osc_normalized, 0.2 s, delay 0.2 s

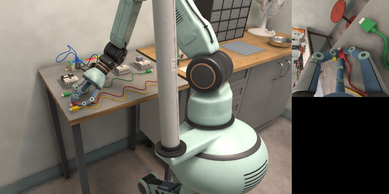R 302 340 824, -15 79 -60, 10 -59 -80, 16, tips 0 -12 147, 16 8 147, -16 8 147. Base. Camera -489 557 1317, 70 -49 -52, -56 -83 3

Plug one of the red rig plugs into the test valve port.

[0.000, 0.000, 0.000, 0.000, 0.000, 0.000, 1.00, 0.000, 0.032, -0.019, -0.042, -0.022, -0.032, 0.041, -0.022, -0.033, 0.000, 0.000, 0.000]
